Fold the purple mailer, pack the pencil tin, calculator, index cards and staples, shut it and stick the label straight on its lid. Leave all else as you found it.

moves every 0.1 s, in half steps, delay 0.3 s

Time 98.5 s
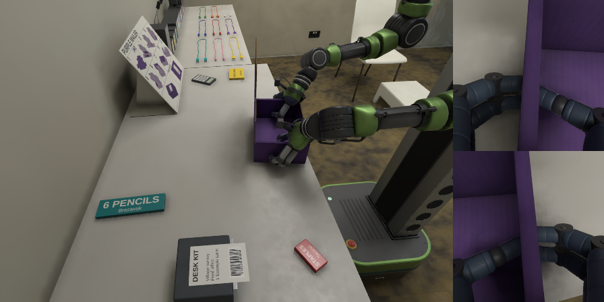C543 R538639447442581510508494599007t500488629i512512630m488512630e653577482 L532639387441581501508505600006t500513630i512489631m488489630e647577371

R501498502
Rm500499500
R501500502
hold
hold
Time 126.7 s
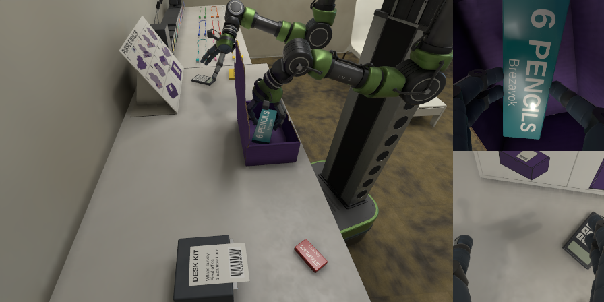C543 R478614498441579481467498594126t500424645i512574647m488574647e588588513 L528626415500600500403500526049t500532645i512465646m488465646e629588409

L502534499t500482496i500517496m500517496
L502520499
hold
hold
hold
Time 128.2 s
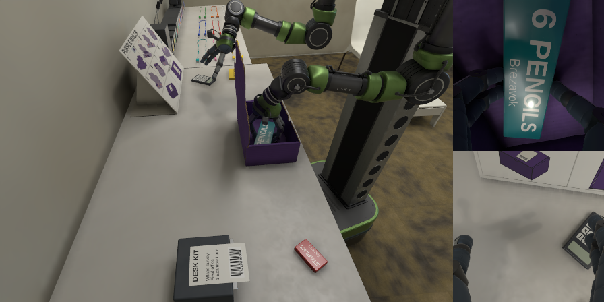C543 R478615498441579481467498594126t500425645i512574647m488574647e588588513 L528638415500600500403500526049t500532645i512466646m488466646e631588409

R489506534498524482500t500502500i500499500m500500499 L502498499t500503500i500496500m500496500
R486506537499526479500t500508501i500494501m500494501 L502496499t500509500i500492500m500492500
R487506539498526477500t500504500i500496500m500496500 L502486499i500494500m500495500
R486504537498526477500i500496500m500496500 L502472499
R488504536498528477500i500498499m500497499 L502446499i500499500m500499500
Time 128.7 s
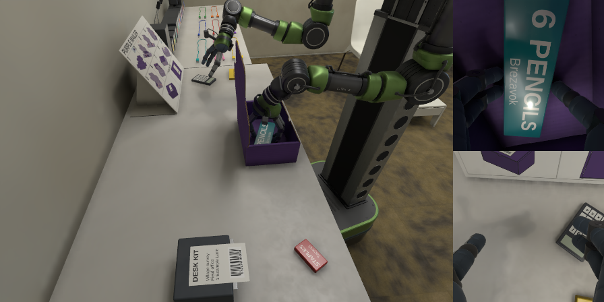C543 R476616503447584486477501597102t500440646i512559647m488560647e585587513 L528638415500600500403500526057t500536645i512462646m488462646e631588409

R487504535498528477500t500506500i500496500m500496500 L502422499
R487504535498528477500t500501500i500499500m500499500 L504404494
R487504535498526477500t500499500 L510396486
R489504534498526477500 L520400461
R489504534496526478500i500501500 L528410437
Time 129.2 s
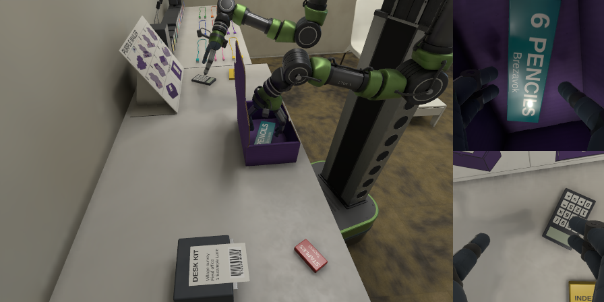C543 R473617510458590493494505600091t500446646i512553647m488554647e579587515 L528631415500600500403500526069t500544645i512458646m488458646e631588409

R488506532498528477500 L538432405
R490508531498528477500 L545452384497500499500
R489508529498528477500 L550476369
R489510529498526477500 L549496361
R488512530498526477500 L546514359
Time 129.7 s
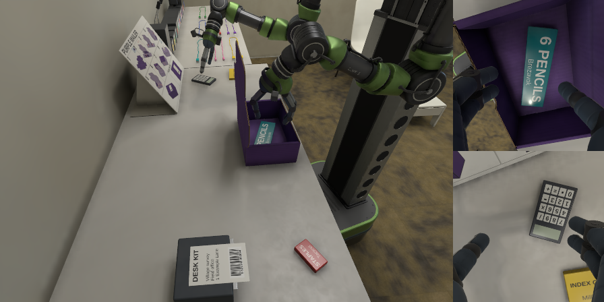C543 R470619517473596498515506599091t500445646i512553647m488553647e571585517 L532612404500600500403500526069t500544645i512458646m488458646e629588409

R489518529498526477500 L544526358
R489524528498526477500 L541536361
R492530524497526480500 L541542361
R492538520498522484500 L538546367500500500500
R497546514500516487500 L537546376
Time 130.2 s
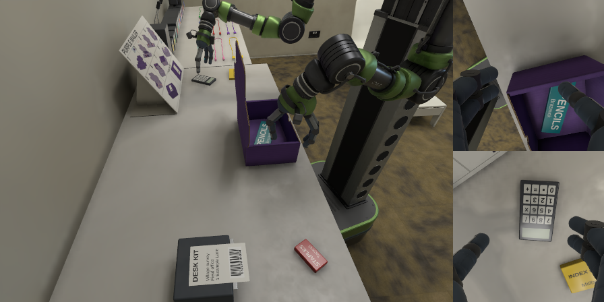C543 R468622523489599500534503594091t500445646i512554647m488553647e563583519 L541612376500600500403500526069t500544645i512458646m488458646e630588409

R499544509499510492500 L532538401
R501536504 L523528428
R501522502 L515516458
hold
hold
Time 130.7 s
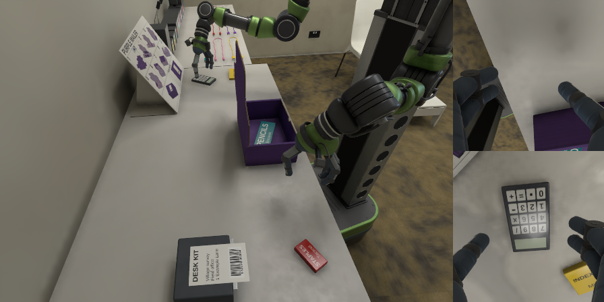C543 R467630527500600500546500589091t500445646i512554647m488553647e559582521 L548621352500600500403500526069t500544645i512458646m488458646e626587406

hold
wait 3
R503498497
hold
hold
hold
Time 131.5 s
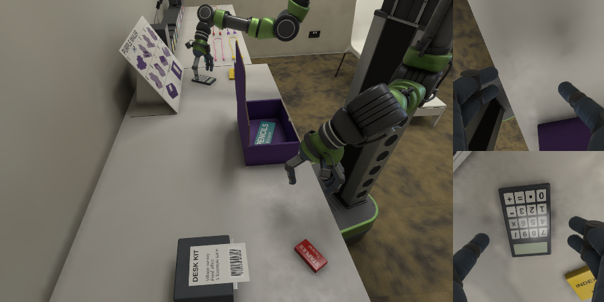C543 R467632527500600500546500589091t500445646i512554647m488553647e559582521 L549622348500600500403500526069t500544645i512458646m488458646e625587404

hold
R502504499t500504500i500496500m500496500
R502510499
R500522500t500504500i500496500m500496500
R500528500t500504500i500496500m500496500
R500530500502498499500t500504500i500496500m500496500
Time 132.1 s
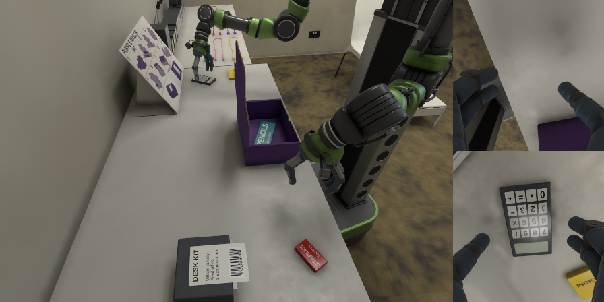C543 R467633526500600500546500589088t500447646i512552647m488552647e559582521 L549622348500600500403500526069t500544645i512458646m488458646e625587404

R502526499t500504500i500496500m500496500
R502518499t500505500i500496500m500496500
R503510501t500505500i500495500m500495500
Rt500505500i500495500
Rt500505500i500495500m500495500
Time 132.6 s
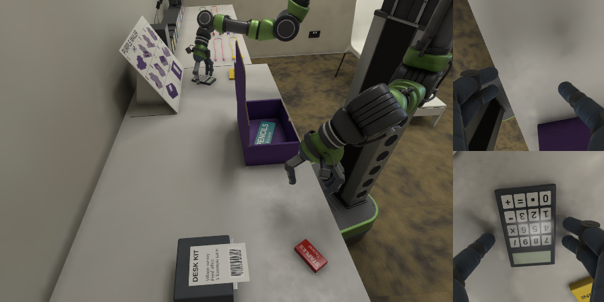C543 R467638526500600500546500589078t500452646i512547647m488547647e558581521 L549622348500600500403500526069t500544645i512458646m488458646e625587404

Rt500505500i500495500m500495500
Rt500505500i500495500m500495500
Rt500505500i500495500m500495500
Rt500505500i500495500m500495500
Rt500502500i500498500m500498500
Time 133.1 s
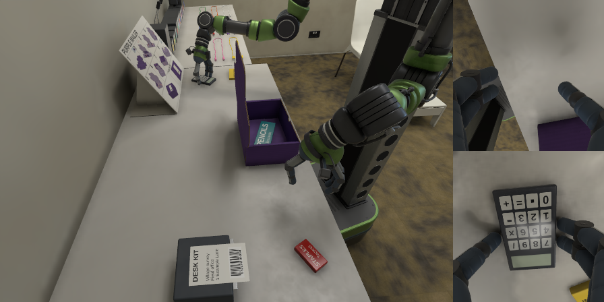C543 R467639526500600500545499589062t500460646i512540647m488540647e558581521 L549622348500600500403500526069t500544645i512458646m488458646e625587404

Rt500508498i500494499m500494499
Rt500514497i500489498m500489498
R502498499t500516497i500488498m500488498
R502490499t500516497i500486498m500486498
R502482499t500516497
R505470496
R514460491499500503500i500487498m500487498
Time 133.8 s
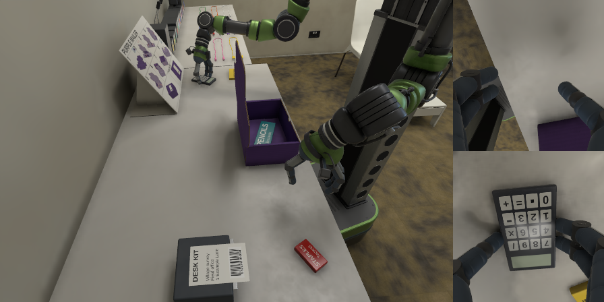C543 R467639526500600501545499589057t500463645i512537647m488537647e558581521 L549622348500600500403500526069t500544645i512458646m488458646e625587404

R536460476499498503500
R561466458499494503500
R586474439499490503500
R604478424499488503500
R611474414499486504500
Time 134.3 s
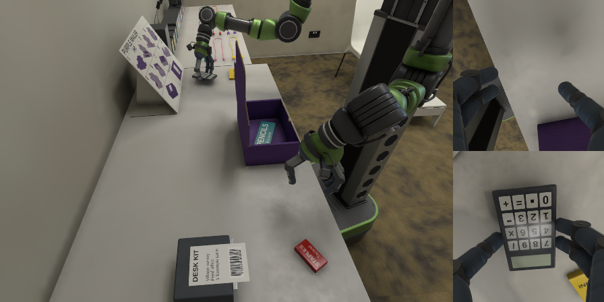C543 R469633524499600500545500589057t500463645i512537647m488537647e561582520 L549622348500600500403500526069t500544645i512458646m488458646e625587404

R614470409499486504500
R611462408499484504500
R609458407499484504500
R603452405498482505500
R600450402498482505500
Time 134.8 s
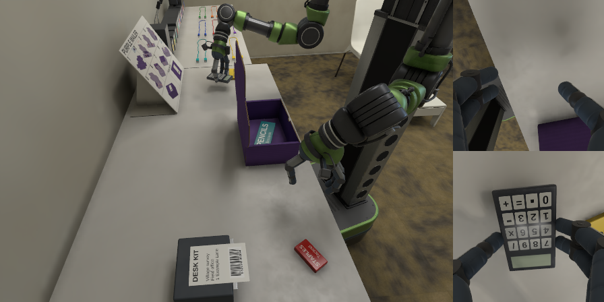C543 R490628509496600500537501593057t500463645i512537647m488537647e580587514 L550622348500600500403500526069t500544645i512458646m488458646e625587404

R595446399498482507500
R589446395500482506500
R585446390500482506500
R580448386500480506500
R574452381500480506500
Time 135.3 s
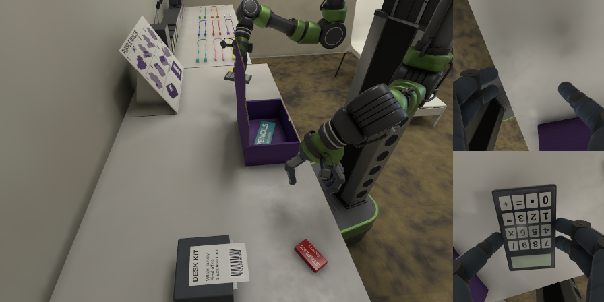C543 R508620491493600499527503596057t500463645i512537647m488537647e600587513 L550622348500600500403500526069t500544645i512458646m488458646e624587404

R566456378500480506500
R558464372500480506500
R549472365500480506500
R538486360501480508500
R529498357501482508500
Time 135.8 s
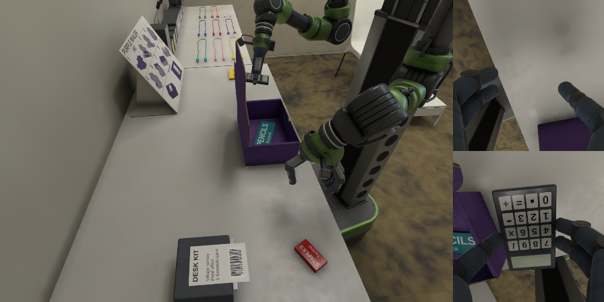C543 R525609466487599499512502599057t500463645i512537647m488537647e606586519 L550622348500600500403500526069t500544645i512458646m488458646e624587404

R520512356500482506500
R510524358500484506500
R499538364500486506500
R491550376502488506500
R489560400501490504500
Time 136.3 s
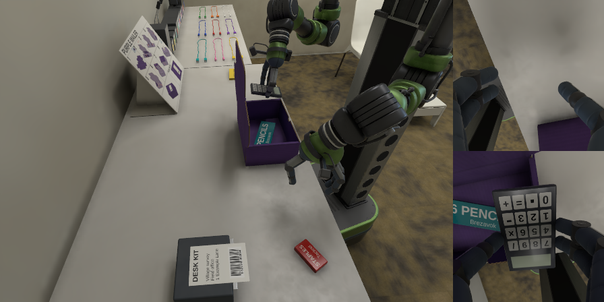C543 R531608438482598499499501600057t500463645i512537647m488537647e595587516 L549623348500600500403500526069t500544645i512458646m488458646e624587404

R488568428
R493572458498496501500
R495572481
R498570494498498501500
R500566500
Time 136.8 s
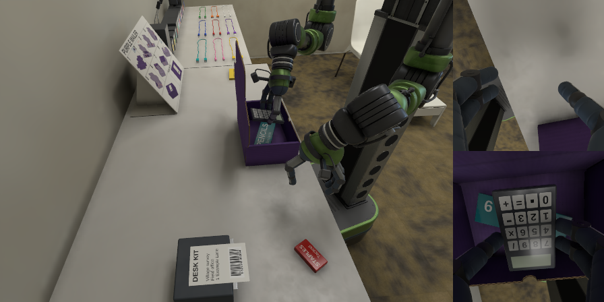C543 R530619416480598499492499600057t500463645i512537647m488537647e585587504 L549623348500600500403500526069t500544645i512458646m488458646e624587404

R499554504
R501538504
R501522504
hold
R501502502
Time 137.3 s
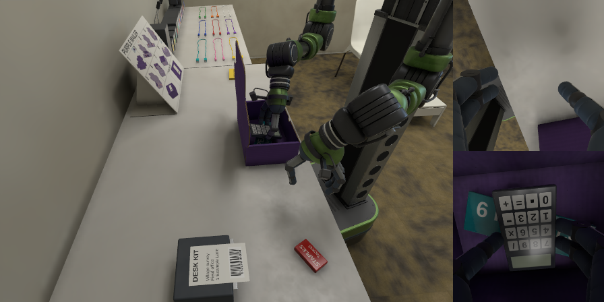C543 R529632414479598499491499600057t500463645i512537647m488537647e586587505 L550623348500600500403500526069t500544645i512458646m488458646e625587404

hold
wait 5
R501500504499500498500
R501502504501500496500
R504504505500500489500
R508504505500500483500
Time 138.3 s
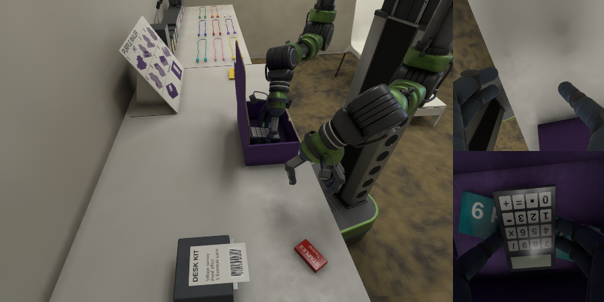C543 R529634414479598499491500600057t500463645i512537647m488537647e586587505 L550623348500600500403500526069t500544645i512458646m488458646e624587404

R510506505501500480500
R510506505501500478500
R508504504502500482500
R506502504502500487500
hold
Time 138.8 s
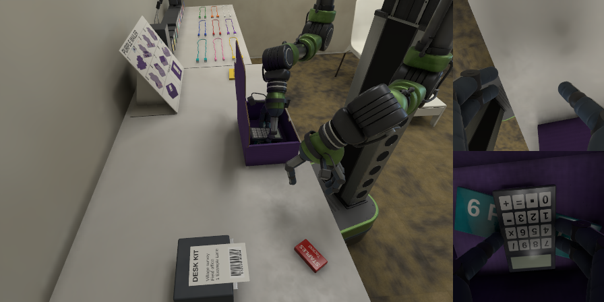C543 R530635415487599499491500600057t500463645i512537647m488537647e585587504 L550623348500600500403500526069t500544645i512458646m488458646e624587404

hold
R503500503499500498500
hold
hold
hold
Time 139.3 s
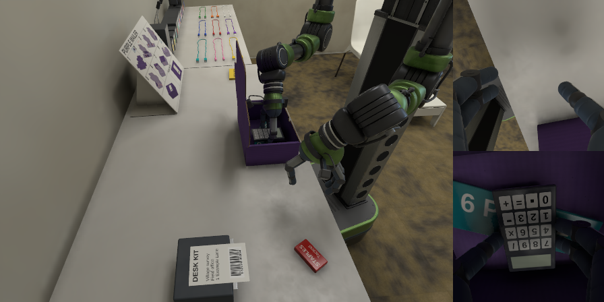C543 R531635415496600500491499600057t500463645i512537647m488537647e583587502 L550623348500600500403500526069t500544645i512458646m488458646e624587404

Rt500508499i500493499m500493499
Rt500501500i500499500m500500501
Rt500499500i500502500m500502500
Rt500498500i500503500m500503500
R501500502t500497500i500504500m500504500
Rt500492500i500507500m500508500
Rt500484500i500515500m500519500
Rt500481500i500518500m500527499
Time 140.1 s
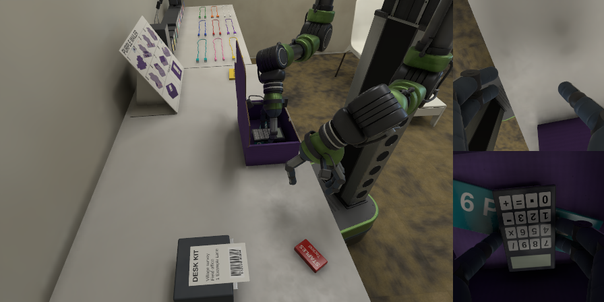C543 R532635415497600500491499600061t500461645i512539647m488538647e583587502 L550623348500600500403500526069t500544645i512458646m488458646e624587404

Rm500526498
Rm500515498
Rm500499500
Rm500492501
hold
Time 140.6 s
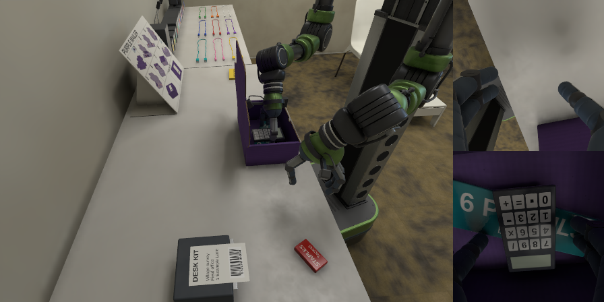C543 R532636415497600500491499600102t500442646i512557647m488564646e583587502 L550623348500600500403500526069t500544645i512458646m488458646e624587404

hold
Rm500498500
hold
R501494502
R501486502
R501466502
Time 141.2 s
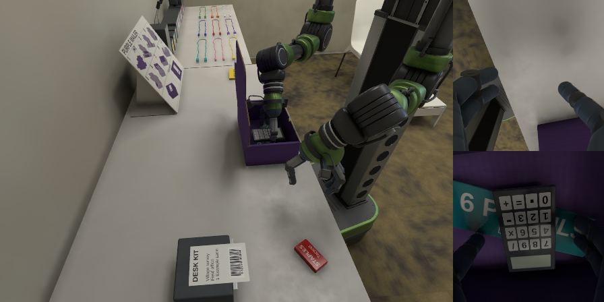C543 R531636415497600500491500600103t500439645i512559647m488560647e583587502 L550623348500600500403500526069t500544645i512458646m488458646e624587404

R503444501
R504424505500502500500
R507410514500506500500
R511412534500514500500
R516424560500524500500
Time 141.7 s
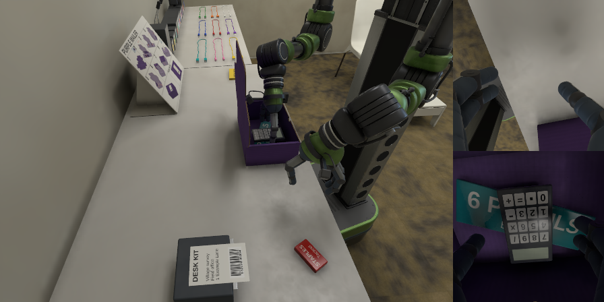C543 R531630415496600500491500600103t500439645i512559647m488560646e583587502 L550623348500600500403500526069t500544645i512458646m488458646e624587404

R518442585501534502500
R515456605501542502500
R508468616500546500500
R500476621500548500500
R492482622500550500500
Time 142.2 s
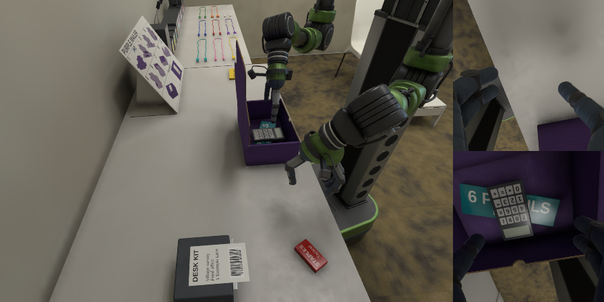C543 R534615425496600500505500600103t500439645i512559647m488560646e586587506 L550623348500600500403500526069t500544645i512458646m488458646e624587404

R483488623501550502500
R478492625501550502500
R473496625501550502500
R469500624500550500500
R467502625500550500500
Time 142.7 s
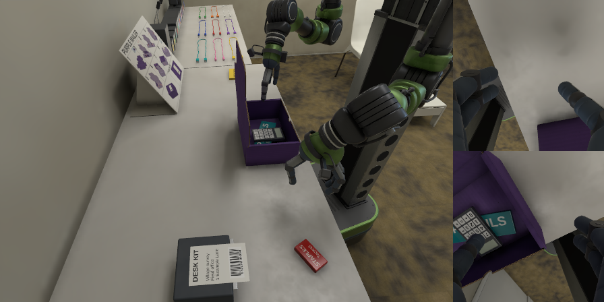C543 R532611449496600501538501593103t500439645i512559647m488560646e598587519 L550623348500600500403500526069t500544645i512458646m488458646e624587404

R463506626500550500500
R461508625500550500500
R459512626499548503500
R457514627500548500500
R456518629500550500500
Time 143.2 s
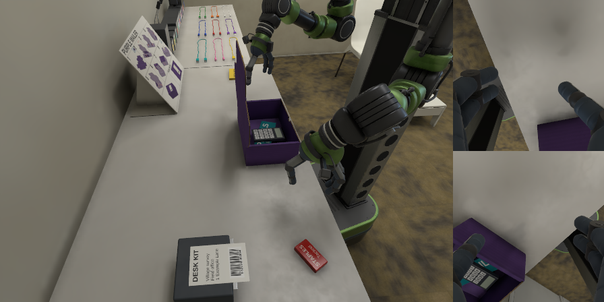C543 R525611474497600501567501574103t500439645i512559647m488560646e611585523 L550622348500600500403500526069t500544645i512458646m488458646e624587404

R456520629500550500500
R456524631500550500500
R456526631500550500500
R459530632500550500500
R462534633500550500500
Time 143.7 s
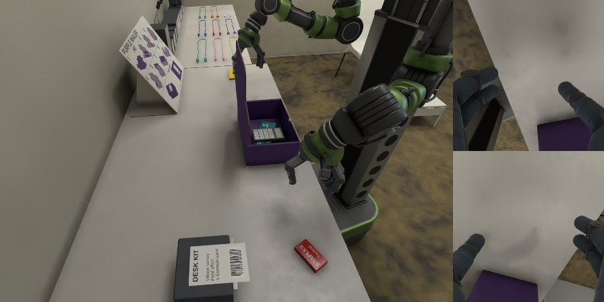C543 R516614499498600501588502547103t500439645i512559647m488560646e615584515 L549623348500600500403500526069t500544645i512458646m488458646e624587404

R467538631499548498500
R474544627501546497500
R482550613501540497500
R488558590502532499500
R495554562500522500500
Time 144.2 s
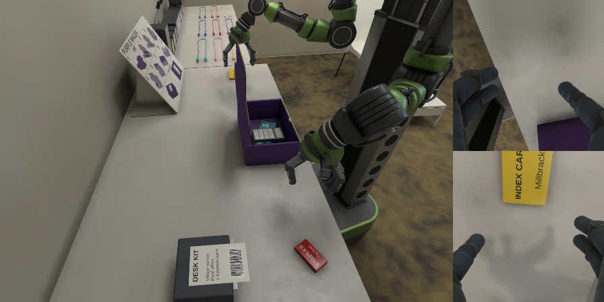C543 R509621525499600500599501514103t500439645i512559647m488560646e609586508 L549623348500600500403500526069t500544645i512458646m488458646e624587404

R497546533
R501530515
R501516504502502499500
hold
R501502502
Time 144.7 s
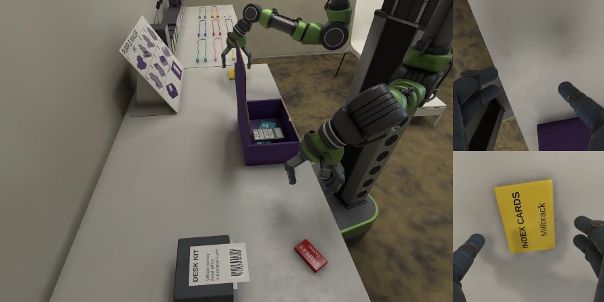C543 R506631539500600500600500496103t500439645i512559647m488560646e604587507 L549622348500600500403500526069t500544645i512458646m488458646e624587404

R501500502
hold
Rt500505500i500497500m500495500
R500504500500498500500i500496500
R500512500498496501500t500505500i500496500m500495500
R500522500499492503500t500505500i500496500m500494500
R501530502499492503500t500505500i500496500m500494500
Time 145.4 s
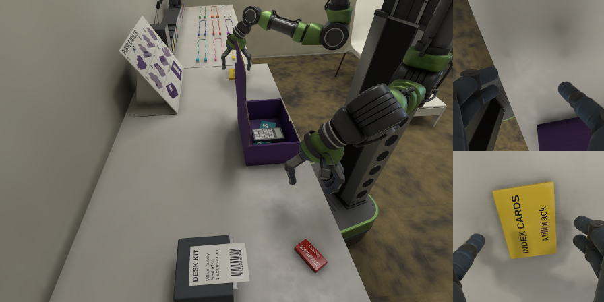C543 R506632540500600500600500496102t500440645i512559647m488559646e604587507 L549622348500600500403500526069t500544645i512458646m488458646e624587404

R501532502t500505500i500495500m500494500
R501528502500496500500t500505500i500495500m500494500
R500520500t500505500i500495500m500494500
Rt500505500i500495500m500494500
Rt500505500i500495500m500495500
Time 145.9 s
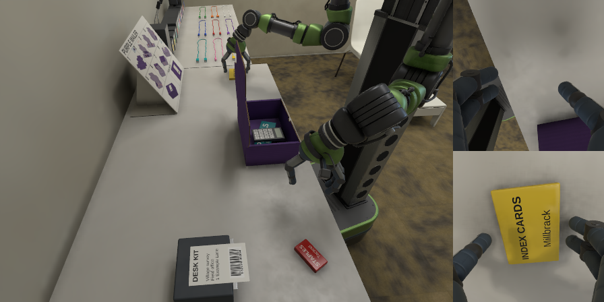C543 R506637540499600500600501500086t500448645i512553647m488550646e604587507 L549622348500600500403500526069t500544645i512458646m488458646e624587404

Rt500505500i500495500m500495500
R503500501t500505500i500495500m500499500
Rt500500501i500495500
Rt500501500i500499500
Rt500505500i500498500m500496500
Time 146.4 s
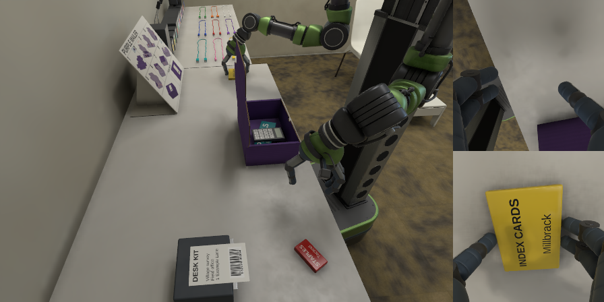C543 R506639540500600500600500501073t500455645i512545647m488544646e603587507 L549622348500600500403500526069t500544645i512458646m488458646e624587404

Rt500509499i500496500m500493500
Rt500511499i500494500m500492500
R502498499i500493500
R502494499i500492499m500491499
R502482499
R502470499m500491500
R502460493500494500500
R500454483501486502500
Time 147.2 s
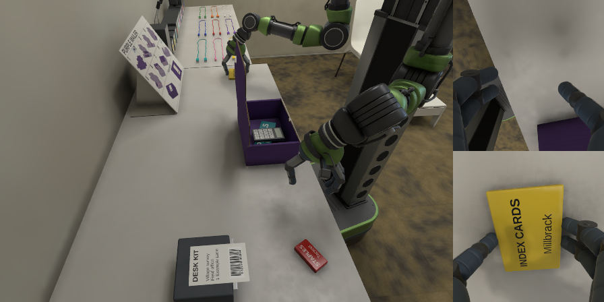C543 R506639540500600500600500500070t500457645i512544647m488543646e604587507 L549622348500600500403500526069t500544645i512458646m488458646e624587404

R500456466501476502500
R502460448501466502500
R508464433499458503500
R513466421499452503500
R519466412499450503500
